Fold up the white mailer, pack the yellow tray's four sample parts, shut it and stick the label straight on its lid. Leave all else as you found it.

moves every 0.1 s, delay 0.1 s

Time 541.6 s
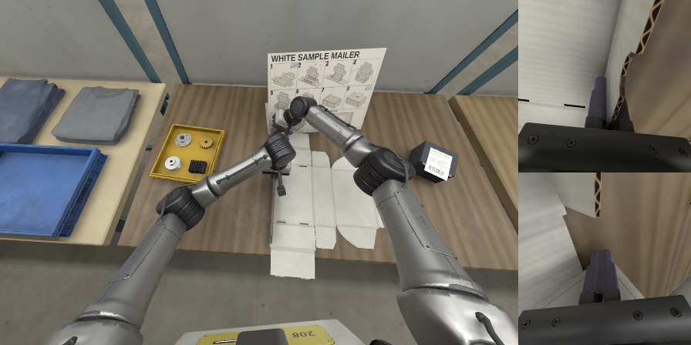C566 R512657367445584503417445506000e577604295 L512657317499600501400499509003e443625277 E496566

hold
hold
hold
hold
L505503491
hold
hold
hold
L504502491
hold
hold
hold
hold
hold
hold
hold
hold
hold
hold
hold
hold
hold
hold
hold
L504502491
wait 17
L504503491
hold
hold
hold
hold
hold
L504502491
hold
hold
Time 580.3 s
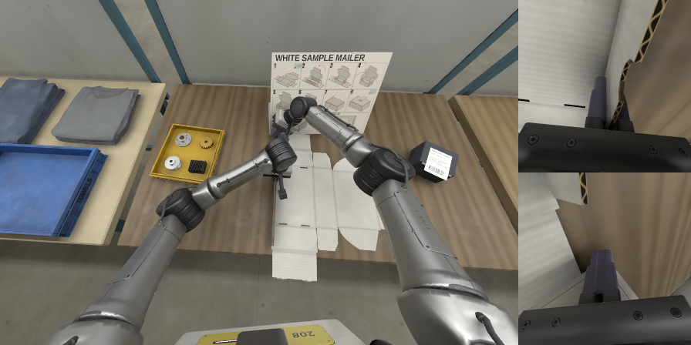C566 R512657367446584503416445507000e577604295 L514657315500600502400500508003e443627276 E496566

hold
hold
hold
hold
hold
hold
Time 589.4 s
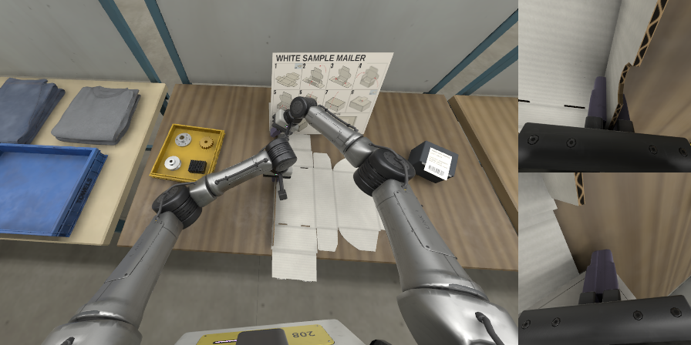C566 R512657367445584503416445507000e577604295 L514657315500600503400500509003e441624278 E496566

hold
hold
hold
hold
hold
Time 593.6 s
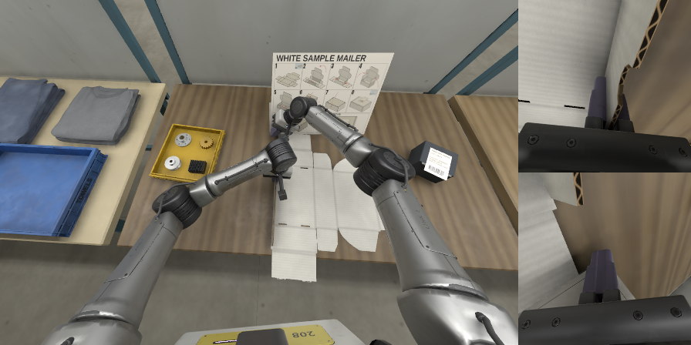C566 R512657367445584503416445507000e577604295 L514657314500600503400500509003e441624278 E496566

hold
hold
hold
L503501491
hold
hold
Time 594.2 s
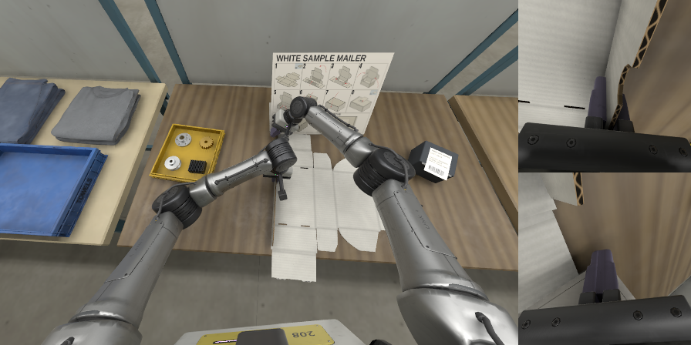C566 R512657367445584503416445507000e577604295 L514657314500600502400500509003e441624278 E496566

hold
hold
hold
hold
hold
hold
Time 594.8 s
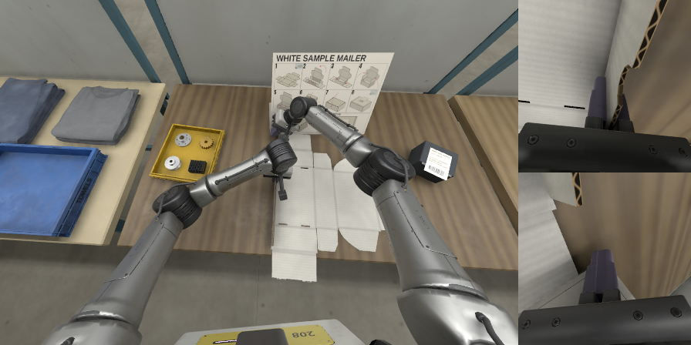C566 R512657367445584503416445507000e577604295 L514657314500600502400500509003e441624278 E496566

hold
hold
hold
hold
hold
L502501491
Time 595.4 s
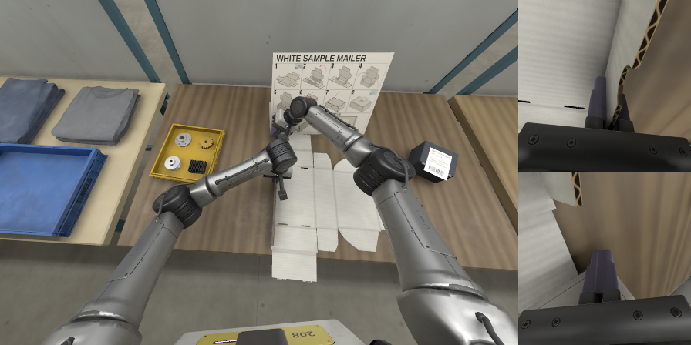C566 R512657367445584503416445507000e577604295 L514657314500600503400500509003e441624278 E496566

hold
hold
hold
hold
hold
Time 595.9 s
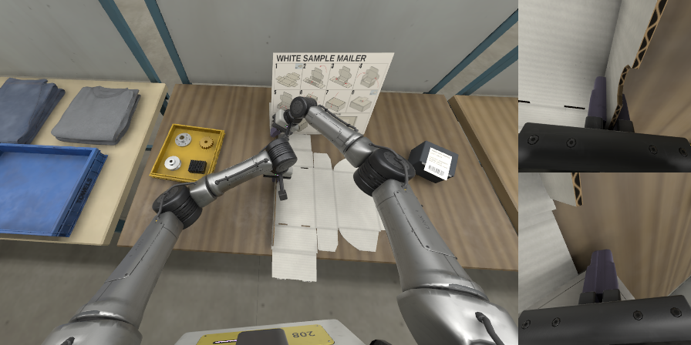C566 R512657367445584503416445507000e577604295 L514657314500600502400500509003e441624278 E496566

hold
hold
L502501492
L502501493
L502501494
L502500495
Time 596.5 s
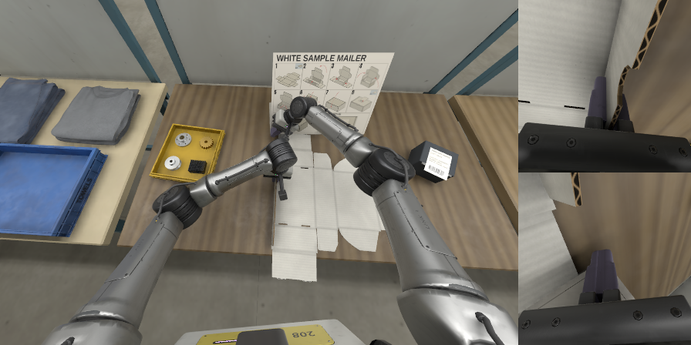C566 R512657367445584503416445507000e577604295 L514657314500600502400500509003e441624278 E496566

L502500495
hold
hold
hold
hold
hold
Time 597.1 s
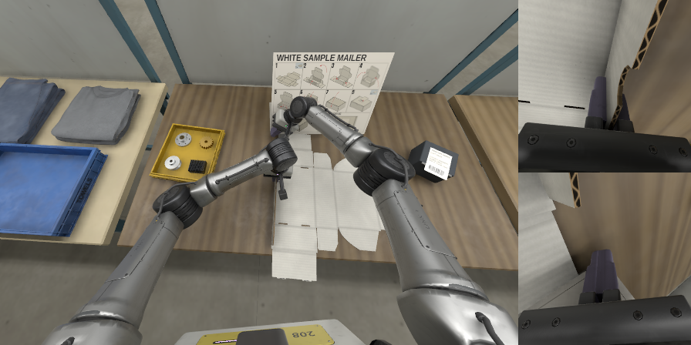C566 R512657367446584503416445507000e577604295 L514657315500600502400500509003e441624278 E496566

hold
hold
R500503502 L501500496498501500500
R500503501 L500500498
R500503500 L500500500
R502503499 L499500502498500501500
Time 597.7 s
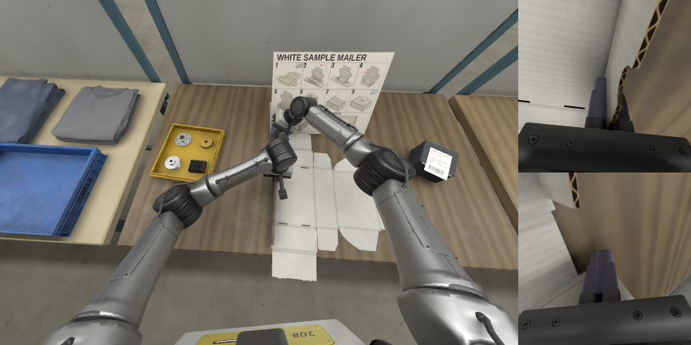C566 R512657367446584504416445507000e577604295 L514657315501600501400500509003e441624279 E496566

R509503499
R518503499
R523500500
R523500501 L500500499500500500500
R523500501
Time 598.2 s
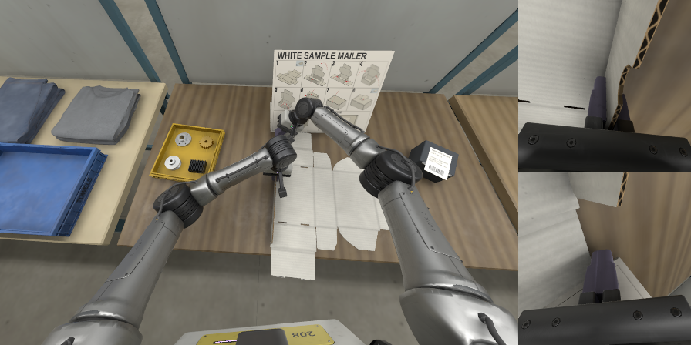C566 R520658367446584504416446507000e583605293 L514657315500600500400500509003e442623279 E496566

R520501500
R513503502
R504503504 L500500499
R499502503 L499500497
L499500495
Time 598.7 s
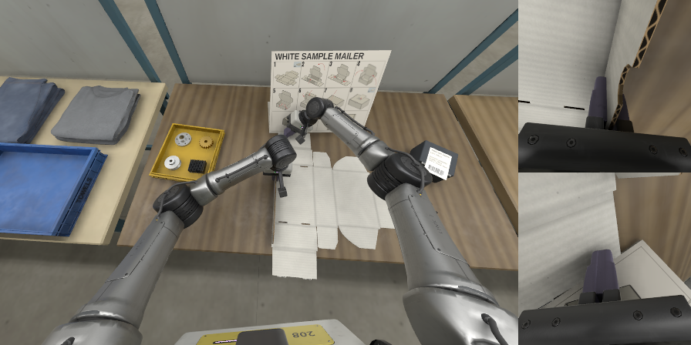C566 R527659367446584504416446507000e586605293 L514657316500600500400500507002e441623279 E496566

R499500502 L499501494
L500501493
L500501492
L501500492
hold
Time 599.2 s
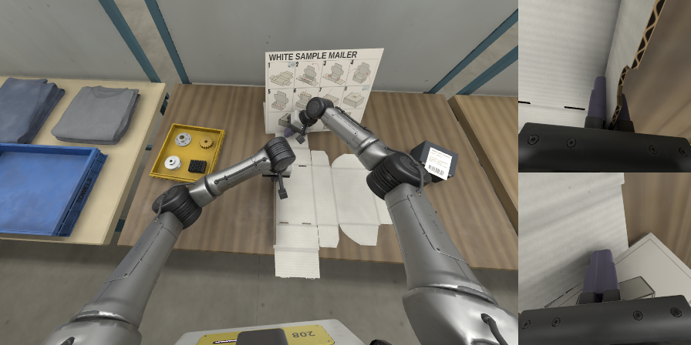C566 R527659367446584503416446507000e586605293 L513657314500600501400500504003e440624278 E496566

hold
L502500495
hold
hold
hold
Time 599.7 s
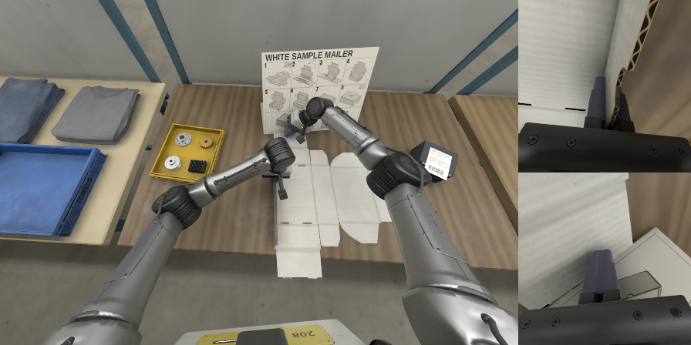C566 R527659367446584503416446507000e586605293 L512657314500600501400500504004e440625278 E496566

hold
hold
hold
hold
hold
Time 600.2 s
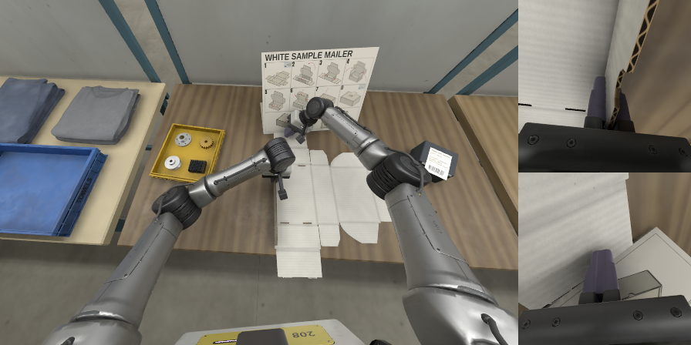C566 R527659367446584504416446507000e586605293 L512657314500600500400500504004e440625278 E496566

hold
hold
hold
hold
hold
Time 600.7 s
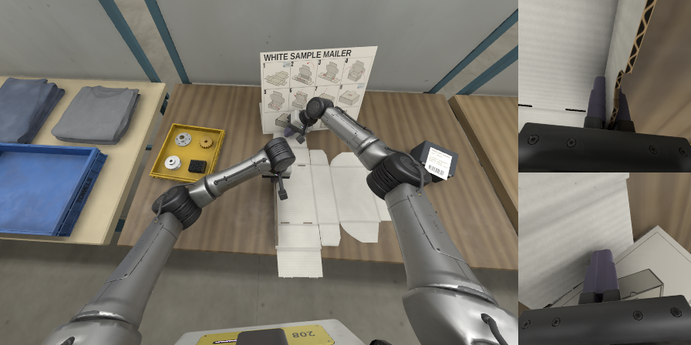C566 R527659367446584504416446507000e586605293 L512657314500600500400500504004e440625278 E496566

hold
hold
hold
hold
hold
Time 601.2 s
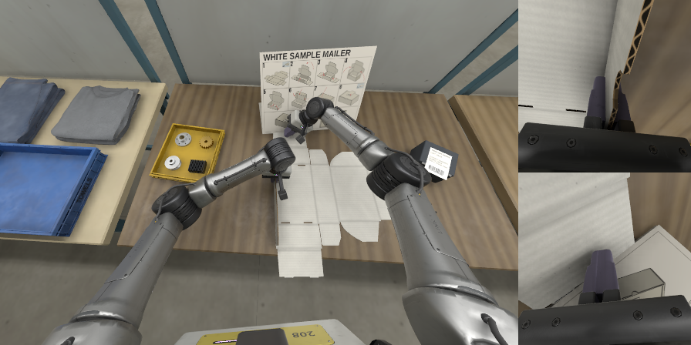C566 R527659368446584504416446507000e586605293 L512657314500600500400500504004e440625278 E496566

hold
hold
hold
L502500496
hold
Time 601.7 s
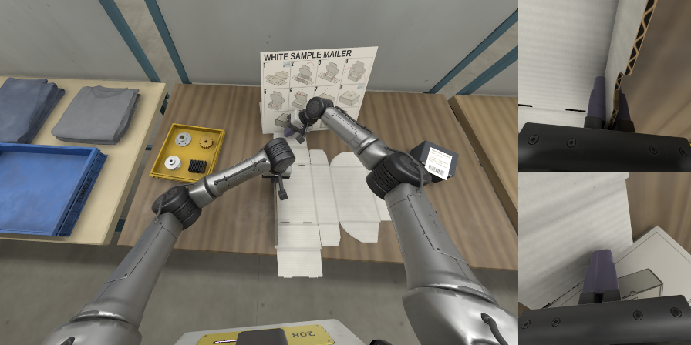C566 R527659368446584504416446507000e586605293 L512657314500600500400500504004e440625278 E496566

hold
hold
R498501501 L502499496
hold
hold
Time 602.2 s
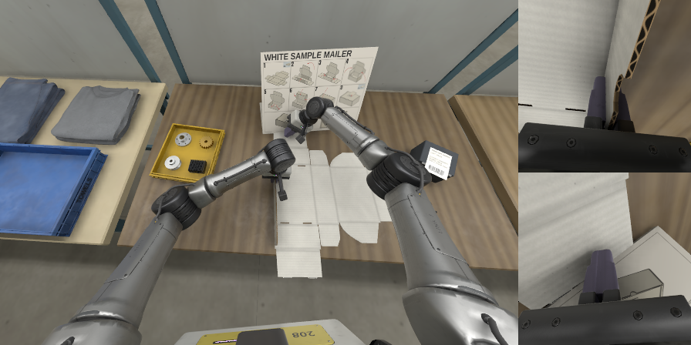C566 R527659367446584504416446507000e586605293 L512657313500600501400500504004e440625278 E496566

hold
hold
hold
L502499496
hold
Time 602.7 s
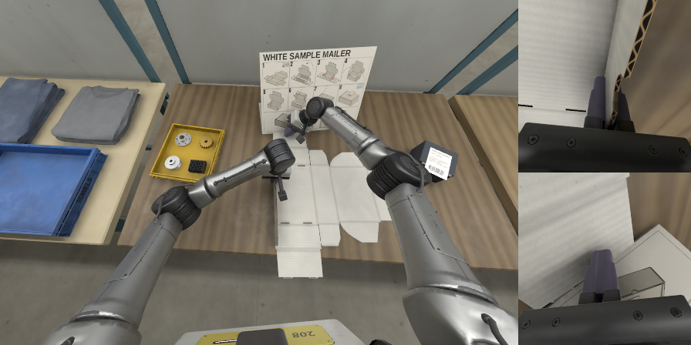C566 R527659368446584504416446507000e586605293 L512657313500600501400500504004e440625278 E496566

hold
hold
L503499496
hold
hold
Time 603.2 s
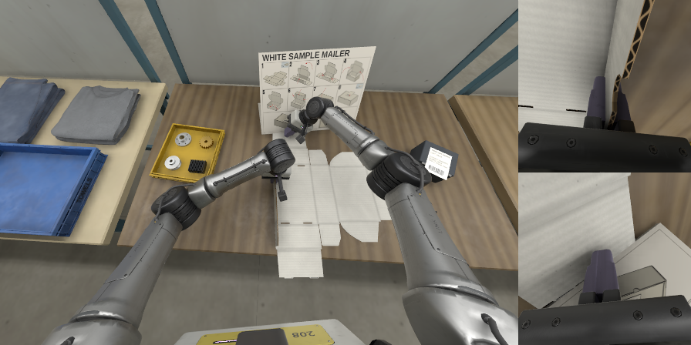C566 R527659368446584504416446507000e586605293 L512657313500600501400500504004e440625278 E496566

L502500496
hold
hold
L502499497
hold
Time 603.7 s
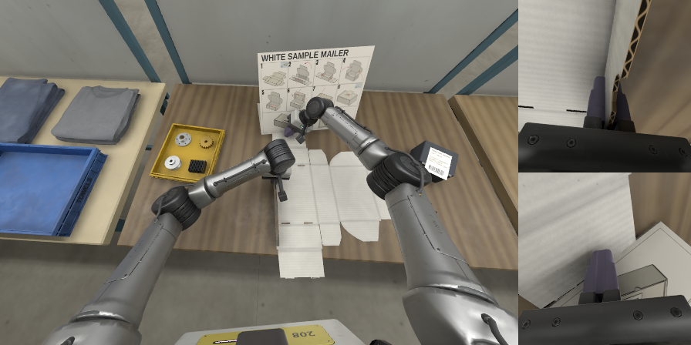C566 R527659368446584504416446507000e586605293 L512657313500600501400500504004e440625278 E496566

hold
hold
hold
hold
L502499496
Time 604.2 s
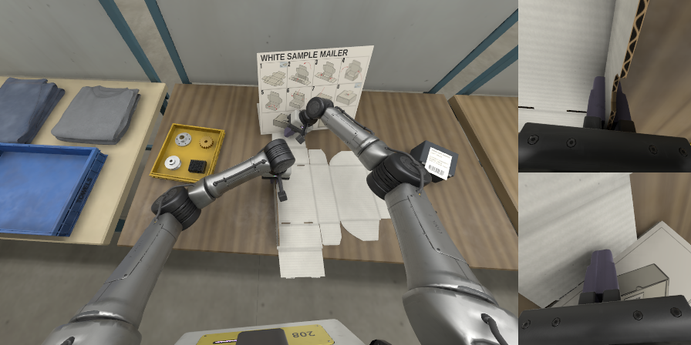C566 R527659368446584504416446507000e586605293 L512657313500600500400500504005e440625278 E496566

hold
L502500496
hold
hold
hold
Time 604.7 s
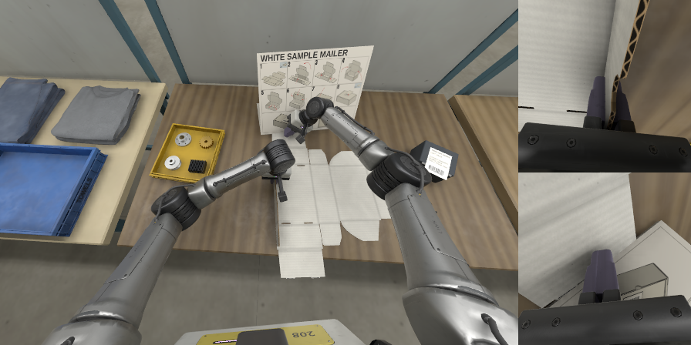C566 R527658368446584504416446507000e586605293 L512657312500600500400500504005e440625277 E496566

hold
L501500496
hold
L501500495
hold
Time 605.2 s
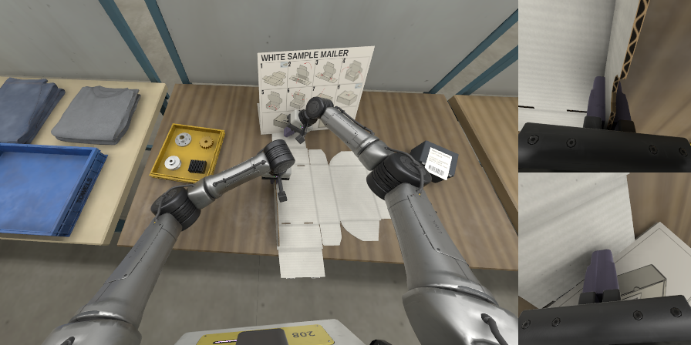C566 R527658367446584504416446507000e586605293 L512657312500600501400500504005e439625277 E496566

hold
hold
hold
L501500494
hold
hold
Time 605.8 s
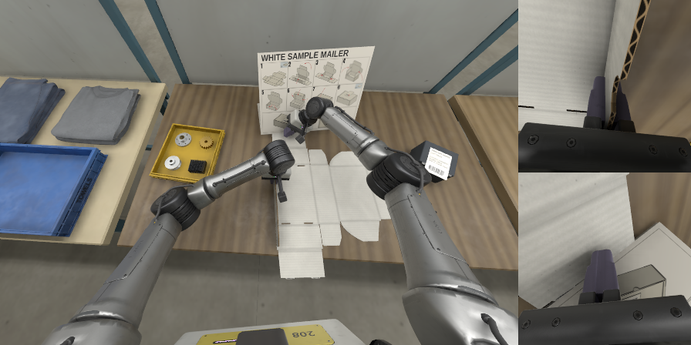C566 R527658367446584504416445507000e586605292 L512657312500600501400500504004e439626277 E496566

hold
hold
hold
hold
hold
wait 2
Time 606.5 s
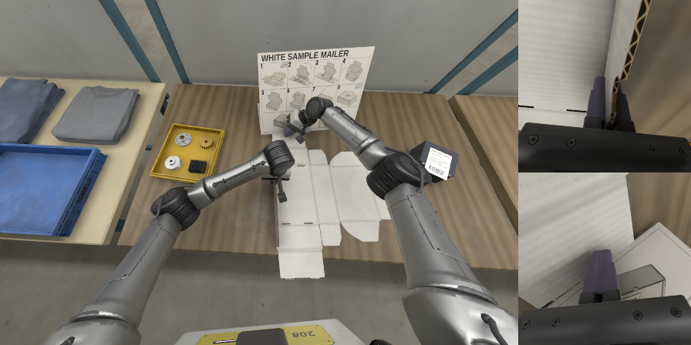C566 R527658367446584504416445507000e586605292 L512657312500600502400500504004e439626277 E496566

L501500494
hold
hold
hold
L502500493
hold
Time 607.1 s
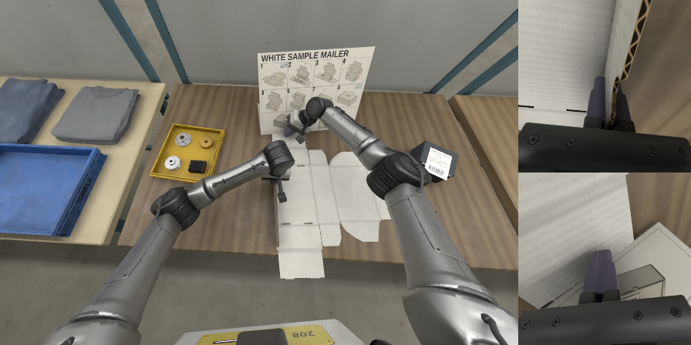C566 R526658367446584504416445507000e586605292 L512657312500600502400500504004e439626277 E496566

L501500493
hold
hold
hold
hold
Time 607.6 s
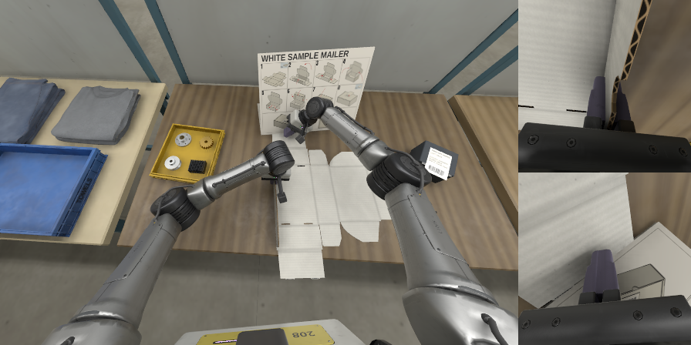C566 R526658367445584504416445507000e586605292 L512657312501600502400500504004e439626277 E496566

L501500493
hold
hold
hold
hold
hold
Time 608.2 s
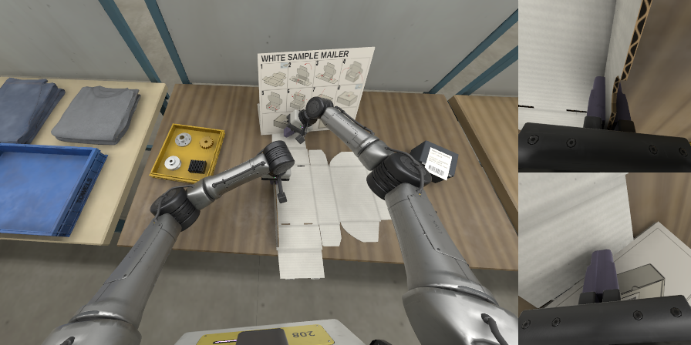C566 R526658367445584503417445507000e586605292 L512657312501600502400500504004e439626277 E496566

L501500493
hold
hold
hold
hold
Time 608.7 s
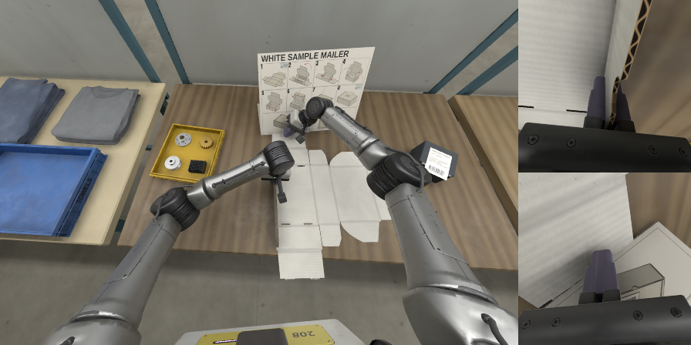C566 R526658367445584503417445507000e586605292 L512657312501600502400500504004e439626277 E496566

hold
hold
hold
hold
hold
hold
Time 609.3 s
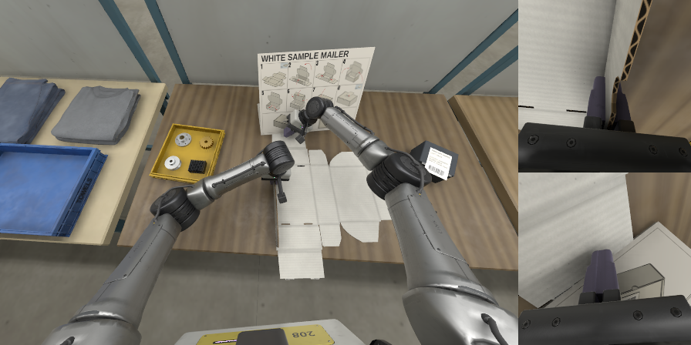C566 R526658367445584503417445507000e586605292 L512657312501600502400500504004e439626277 E496566

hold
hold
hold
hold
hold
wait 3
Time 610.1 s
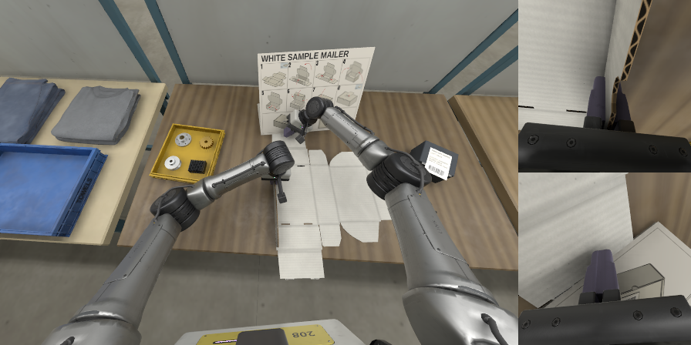C566 R526658367445584503417445507000e586605292 L512657312501600502400500504004e439626277 E496566

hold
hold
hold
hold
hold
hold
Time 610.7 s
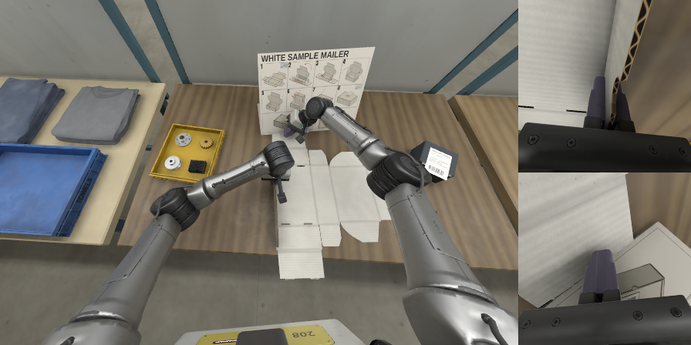C566 R526658367445584503417445507000e586605292 L512657312500600502400500504004e439626277 E496566

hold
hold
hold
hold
L501500493
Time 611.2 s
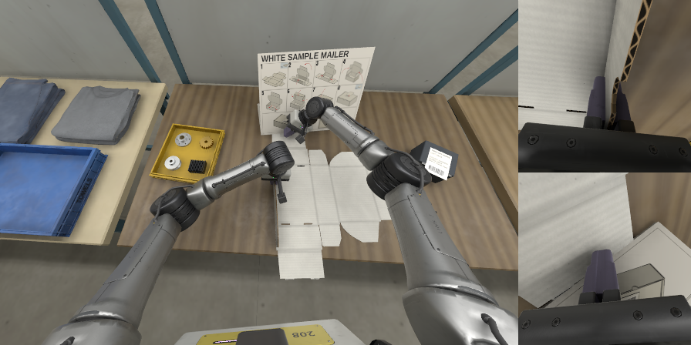C566 R526658367445584503417445507000e586605292 L512657312501600502400500504004e439626277 E496566

hold
hold
hold
hold
hold
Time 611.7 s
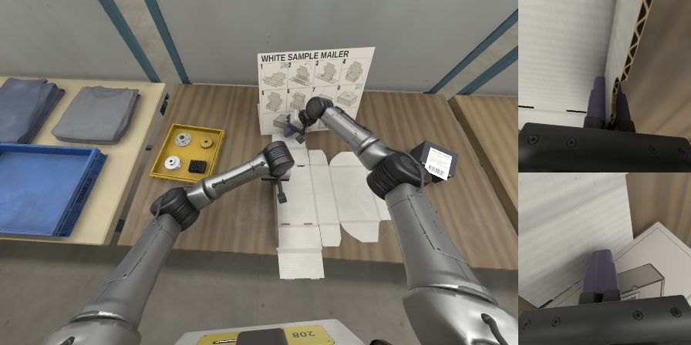C566 R526658367445584503417445507000e586605292 L512657312501600502400500504004e439626277 E496566

hold
hold
hold
hold
hold
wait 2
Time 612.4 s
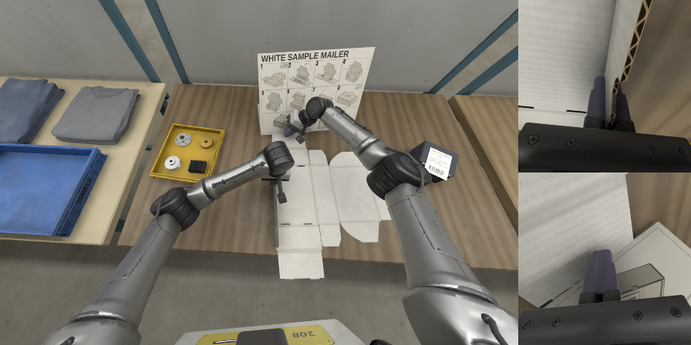C566 R526658367445584503417445507000e586605292 L512657312501600502400500504004e439626277 E496566

hold
hold
hold
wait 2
L501501493
hold
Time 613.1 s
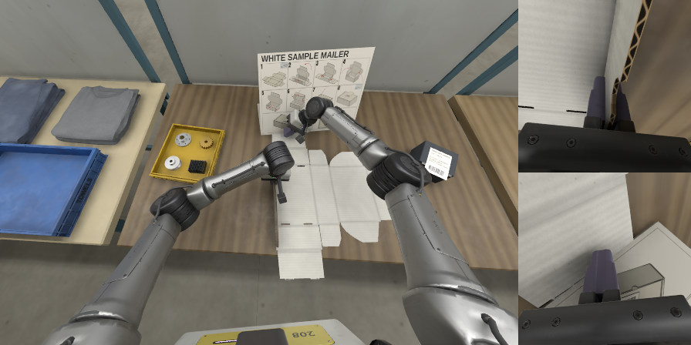C566 R526658367445584503417445507000e586605292 L512657312501600502400501504004e439626277 E496566

hold
hold
hold
hold
hold
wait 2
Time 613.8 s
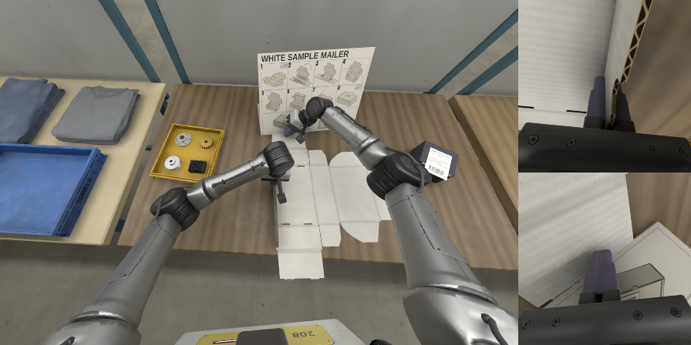C566 R526658367445584503417445507000e586605292 L512657311501600502400500504004e439626277 E496566

hold
hold
hold
hold
hold
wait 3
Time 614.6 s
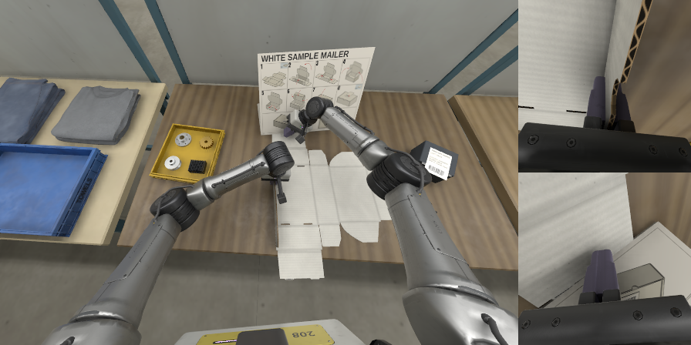C566 R526658367445584503417445507000e586605292 L512657311501600502400500504004e439626277 E496566

L501500493
hold
hold
hold
hold
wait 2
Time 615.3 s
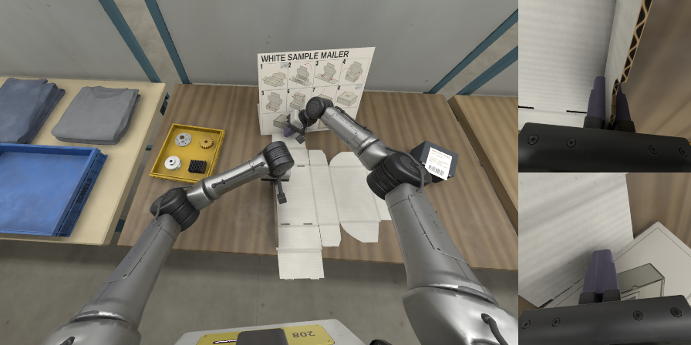C566 R526658367445584503417445507000e586605292 L512657311501600502400501504004e438626277 E496566

hold
hold
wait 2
Le499496503
hold
hold
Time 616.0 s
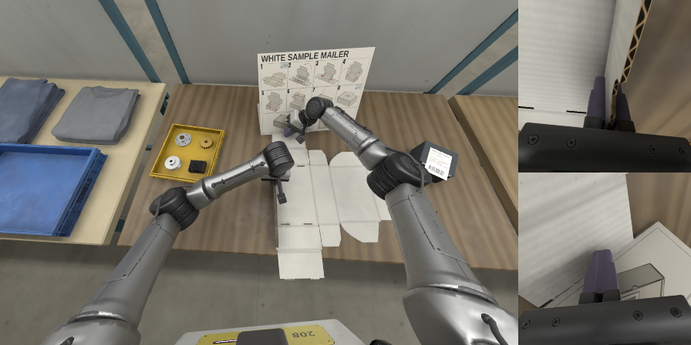C566 R526658367445584503417445507000e586605292 L512657311501600502400500504004e438625277 E496566

Le499496503
hold
Le498493505
hold
hold
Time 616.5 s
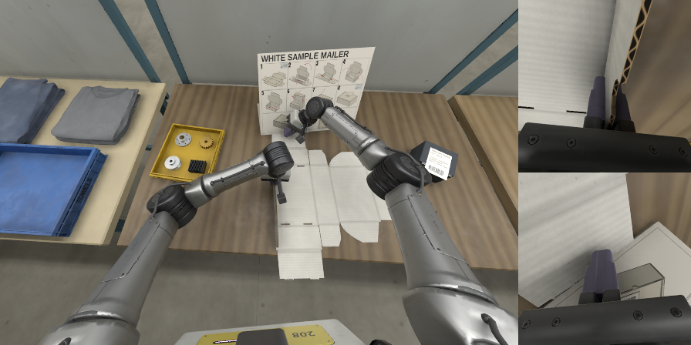C566 R526658367445584503417445507000e586605292 L512657311500600502400500504004e437623279 E496566

hold
hold
hold
hold
L502500493
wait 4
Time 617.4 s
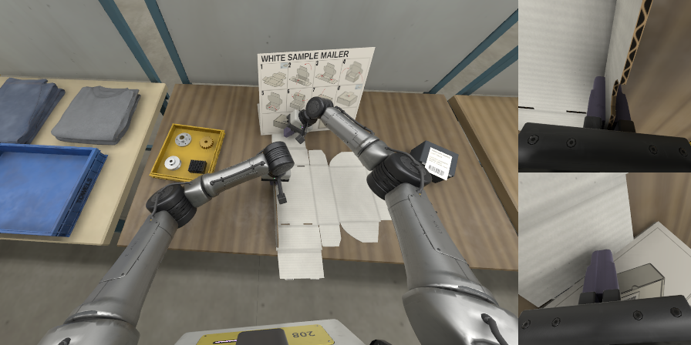C566 R526658367445584503417445507000e586605292 L512657311500600502400500504004e437623279 E496566

hold
hold
hold
hold
hold
hold
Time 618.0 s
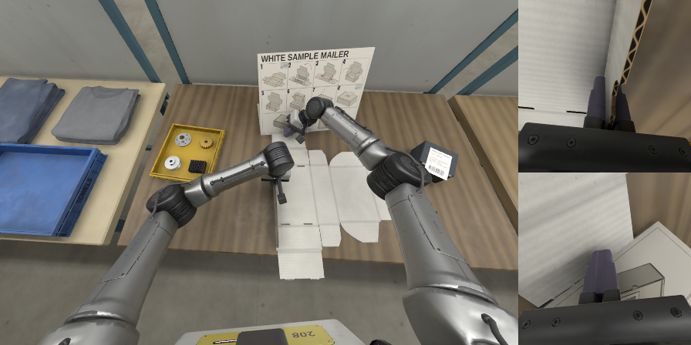C566 R526658367445584503417445507000e586605292 L512657311500600502400500504004e437623279 E496566

hold
hold
hold
hold
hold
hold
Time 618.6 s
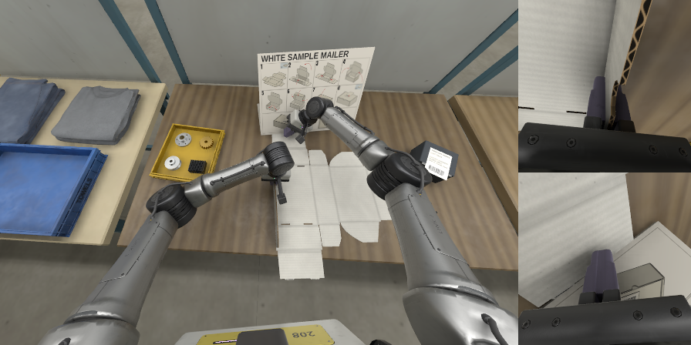C566 R526658367445584504417445507000e586605292 L512657311501600501400500504004e437623279 E496566

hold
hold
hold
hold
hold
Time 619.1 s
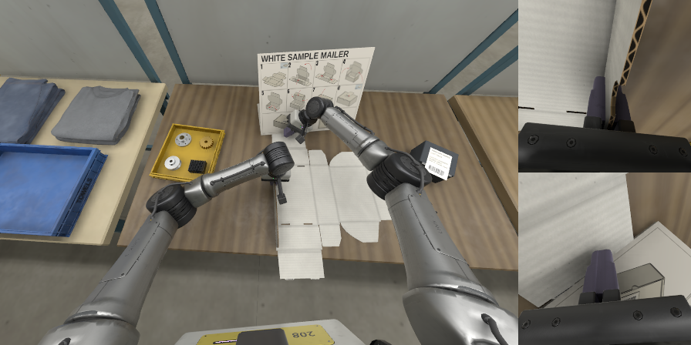C566 R526658367445584503417445507000e586605292 L512657311500600502400500504004e437623279 E496566

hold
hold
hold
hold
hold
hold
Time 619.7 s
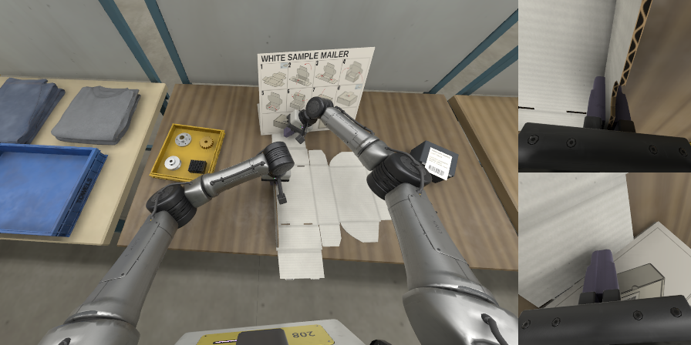C566 R526658367445584503417445507000e586605292 L512657311500600502400500504004e437623279 E496566

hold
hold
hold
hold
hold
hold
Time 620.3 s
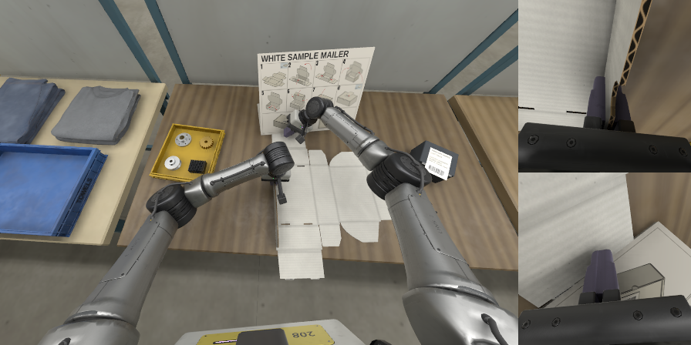C566 R526658367445584503417445507000e586605292 L512657311501600501400500504004e437623279 E496566

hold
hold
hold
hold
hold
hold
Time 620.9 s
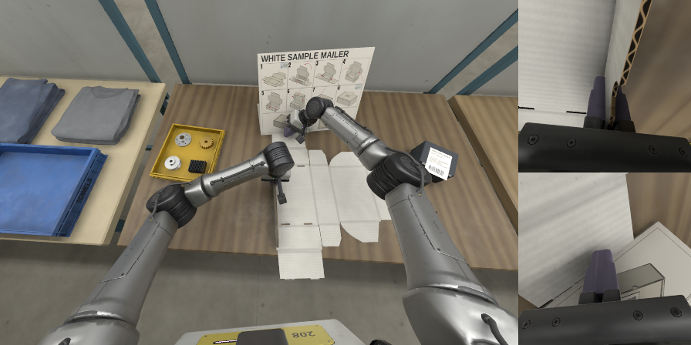C566 R526658367445584504417445507000e586605292 L512657311500600502400500504004e437623279 E496566

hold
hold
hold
L501500494
hold
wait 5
